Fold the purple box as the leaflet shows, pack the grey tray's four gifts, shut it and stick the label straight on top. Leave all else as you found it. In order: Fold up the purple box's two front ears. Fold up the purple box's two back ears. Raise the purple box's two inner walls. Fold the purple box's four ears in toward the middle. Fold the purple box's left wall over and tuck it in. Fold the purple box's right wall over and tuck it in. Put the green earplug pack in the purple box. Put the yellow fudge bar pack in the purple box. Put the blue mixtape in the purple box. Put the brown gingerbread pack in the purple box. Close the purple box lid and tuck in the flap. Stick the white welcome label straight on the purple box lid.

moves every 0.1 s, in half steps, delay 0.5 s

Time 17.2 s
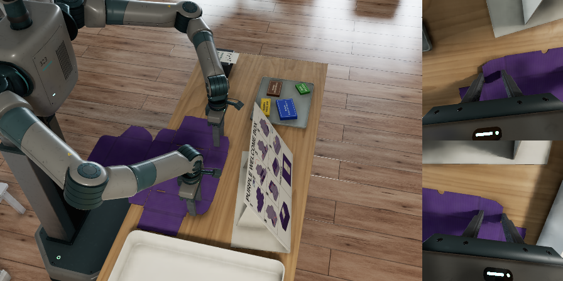C547 R471828484501600504474504404052e408727433 L492828561499600496474496403052e465739642

R502486522 L492486485
R504476527505500498500 L490476481
R502474522514498496500 L491474486487500502500
R501480512522498494500 L494480494479500505500
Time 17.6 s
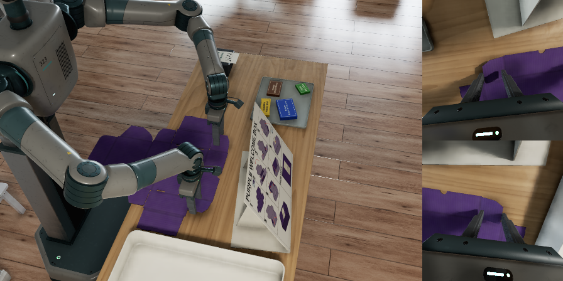C547 R471827484501600504474504404052e408727433 L492827561499600496474496403052e465737641

R497490501527500492500 L497488505474500506500
R495494493529500493500 L500494513470500509500
R492508482534500491500 L502506522466500509500
R488522471537500490500 L503522531463500510500
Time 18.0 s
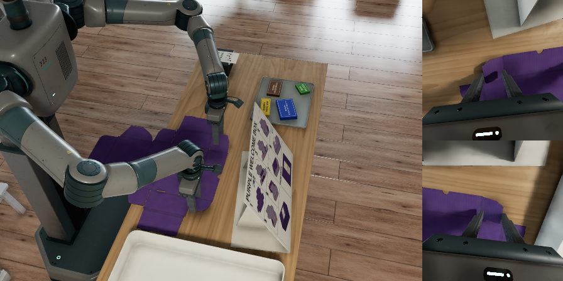C547 R471824485501600504474505404053e408725433 L492825560499600495474495403052e465736641

R489534474540500490500 L504534530460500510500
R493536483537500490500 L504538518463500510500
R499528502527500492500 L498528499472500505500
R504514518 L496512482
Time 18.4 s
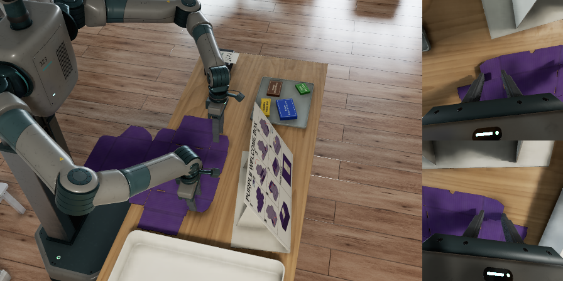C547 R471824484505598519475520405051e401728426 L492824561494598481475480405050e462739651

R508494532 L490494467
R510480544 L487482457
R512468550503500499500 L485468451497500501500
R512458559505500498500 L481456442495500502500
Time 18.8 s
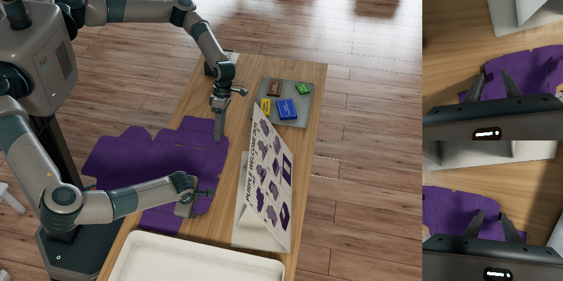C547 R470829481510592539476540411051e391737420 L493830565489592462476460411050e457747661

R512456566 L478456436e516488466
R513460564505500498500 L482458440495500502500e516488466
R514464562505500498500 L481464438493500501500e515490463
R515472565508500498500 L480472437493500501500
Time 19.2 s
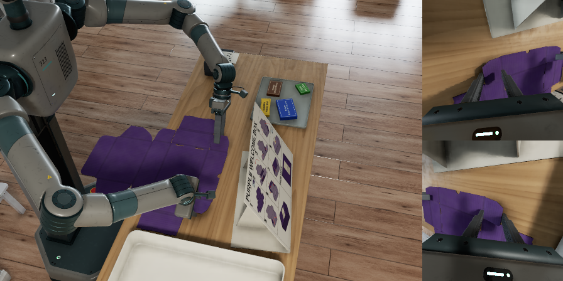C547 R472828486511591540476542412052e393737421 L492828560489591460477458412051e457747660

R514486567509500496500 L480488437492500502500
R514504567511500497500 L480504437489500503500
R513524559e529522531 L483526443
R511538551e528526533 L486538449
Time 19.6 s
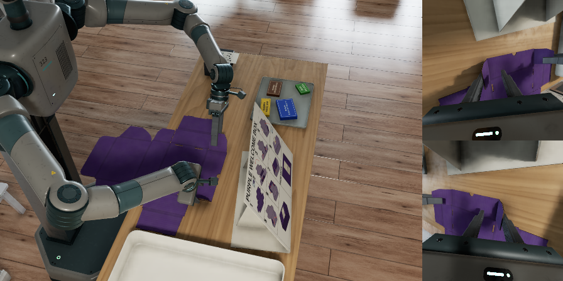C547 R474822496512589543477545414051e397736424 L489822550488589457477455414050e460745655

R509544539 L489544462
R505542528 L491542475
R502528517 L492528485
hold
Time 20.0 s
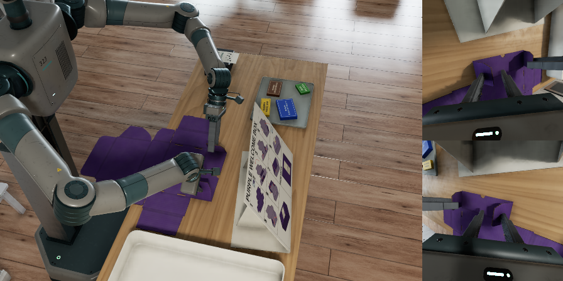C547 R477821506513587547477549416051e401738428 L486821540487587453478451416050e461747649

hold
hold
hold
hold
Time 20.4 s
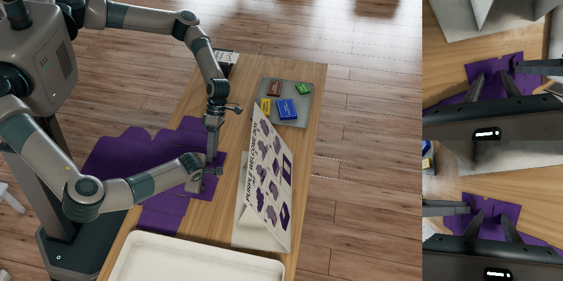C547 R478827511513587548477550416051e404741432 L485827535487587452478450416050e461751644

hold
hold
hold
R498502504503500499500 L496504498
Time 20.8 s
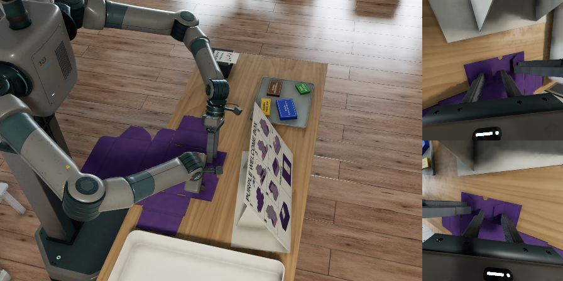C547 R478827511513587547477549416051e404740432 L485828535488587453478451416050e461751644

R493472487497500501500 L501472514504500500500
R487438466487500502500 L505438537513500498500e513446514
R481414435477500506500 L514414567524500493500
R471410411466500509500 L517408591533500490500
R461430391462500511500 L521428616538500489500
R453450377462500511500 L520452631539500491500
R428478393465500511500 L490478629536500492500
R399498425470500509500 L448498613531500494500e488464555
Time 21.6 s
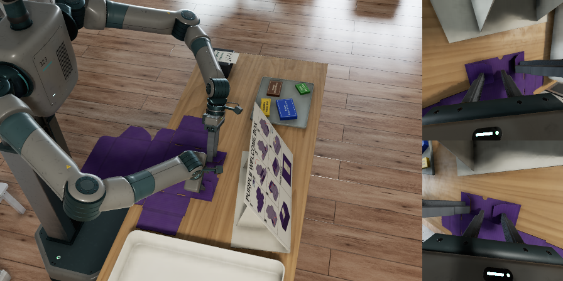C547 R478823508512589544477545414051e404734430 L486823538488589456477455414050e462745646

R376514469478500506500e461480467 L405514587523500494500
R362524503484500505500e463494471 L378524566515500497500
R358528523489500503500e468500476 L365528548513502498500
R359534533491500504500 L360534540510502499500
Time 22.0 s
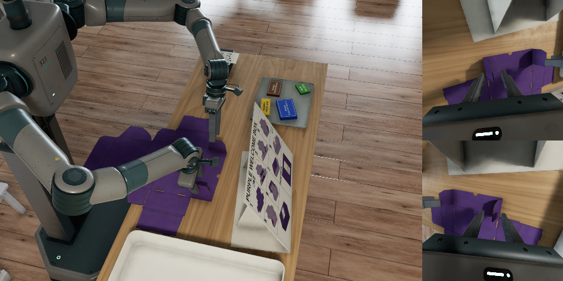C547 R472812491507596525475526407051e400722425 L489812555494596474475474407050e463734653

R362534537491500504500 L362534537510500499500
R362538537491500504500 L363538535509500500500
R367550535e490538497 L368550533509500500500
R383564532495500502500 L382564529
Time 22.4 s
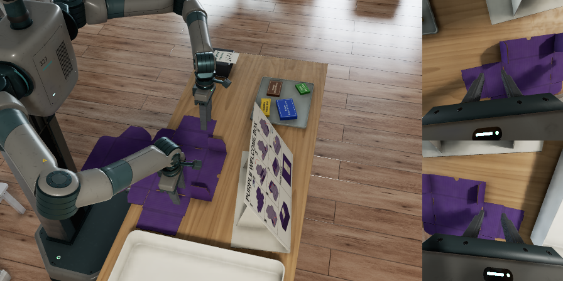C547 R453814486504599513474514404051e393720419 L475814569497599486475486404050e460731661

R417576523496500503500 L416578521504500500500
R453580516 L451580510
R483560518 L477560492
R500534525 L487534477
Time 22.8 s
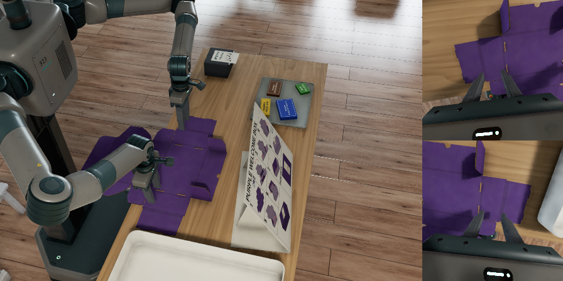C547 R431820491503600508474508404051e389724417 L453820575498600491474491404050e458736664

R505514525 L490514476
hold
R501510514 L495510488
R501506514 L495506488
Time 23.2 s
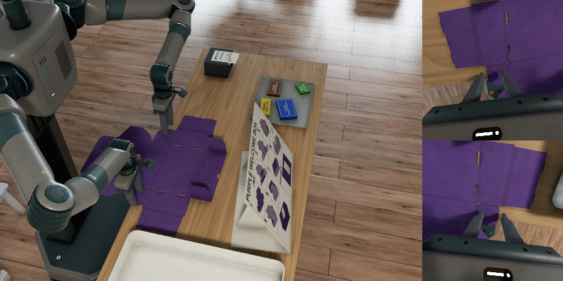C547 R418832495502600506474506404051e390733418 L440832578499600494474494404050e456745663

R501502514e505498503 L494502490
R501498514 L495500493
R501492514 L495494493
R501486514 L495486493
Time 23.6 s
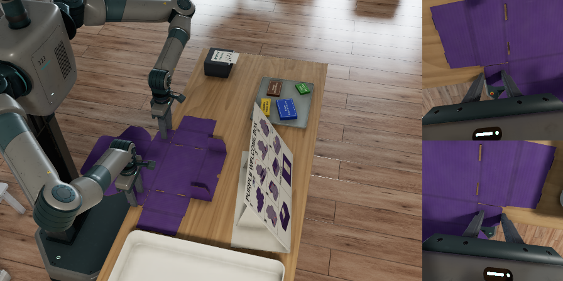C547 R418833497501600504474504404050e392733420 L440833577499600496474496403049e457746660

R501480514 L496480491
R501472514 L495472488
R503468515 L494468485
R502468517 L493468483
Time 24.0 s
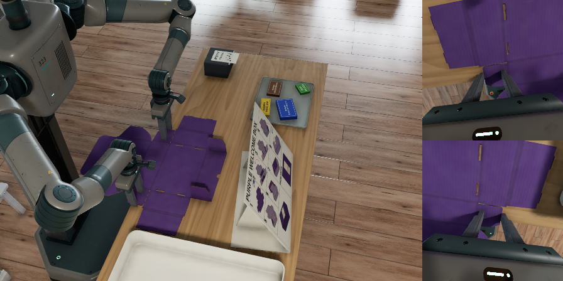C547 R418833497501600504474505404051e393733420 L440833576499600496474495403051e458746660

R502476517 L493476483
hold
hold
hold
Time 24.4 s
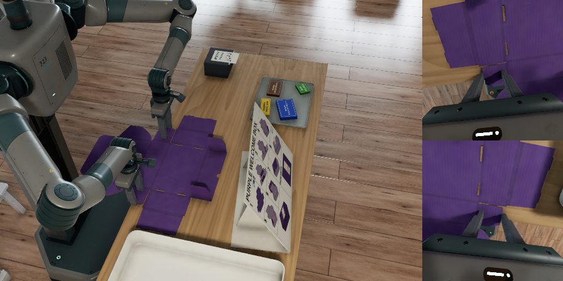C547 R418831498501600504474504404053e393731420 L440831576499600496475496403052e458744660

hold
R500486521505498498500 L490488485
R499476527507498499500 L485478485494500503500
R497474523515498501500 L485474490488500509500
